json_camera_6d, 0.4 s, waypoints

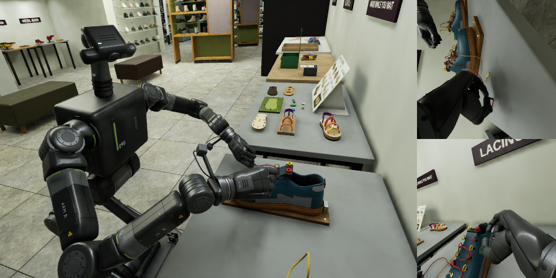R 158 103 692, 52 9 85, 83 -26 -49, 5, tips 18 33 107, 18 62 108, 6 43 74, -10 40 66, -22 39 60. L 191 102 1028, 80 52 28, 0 -47 88, 0, tips 18 -38 106, 19 -53 108, 6 -44 64, -10 -43 57, -22 -42 52. Base. Camera 607, -6 -88 -47
{"right": {"position": [0.158, 0.103, 0.692], "rotation": [-0.177, -0.961, 0.213, 0.834, -0.261, -0.487], "gripper": 0.005, "thumb": [0.018, 0.033, 0.107], "index": [0.018, 0.062, 0.108], "middle": [0.006, 0.043, 0.074], "ring": [-0.010, 0.040, 0.066], "little": [-0.022, 0.039, 0.060]}, "left": {"position": [0.191, 0.102, 1.028], "rotation": [-0.595, 0.710, 0.376, -0.005, -0.472, 0.882], "gripper": 0.000, "thumb": [0.018, -0.038, 0.106], "index": [0.019, -0.053, 0.108], "middle": [0.006, -0.044, 0.064], "ring": [-0.010, -0.043, 0.057], "little": [-0.022, -0.042, 0.052]}, "base": [0.000, 0.000, 0.000]}

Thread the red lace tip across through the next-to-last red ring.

{"right": {"position": [0.158, 0.103, 0.692], "rotation": [-0.177, -0.961, 0.213, 0.834, -0.262, -0.487], "gripper": 0.005, "thumb": [0.017, 0.033, 0.106], "index": [0.018, 0.061, 0.108], "middle": [0.006, 0.043, 0.074], "ring": [-0.010, 0.041, 0.066], "little": [-0.021, 0.039, 0.059]}, "left": {"position": [0.194, 0.104, 1.030], "rotation": [-0.691, 0.638, 0.339, -0.005, -0.474, 0.881], "gripper": 0.000, "thumb": [0.018, -0.036, 0.106], "index": [0.019, -0.054, 0.109], "middle": [0.006, -0.044, 0.063], "ring": [-0.010, -0.043, 0.057], "little": [-0.021, -0.040, 0.052]}, "base": [0.000, 0.000, 0.000]}
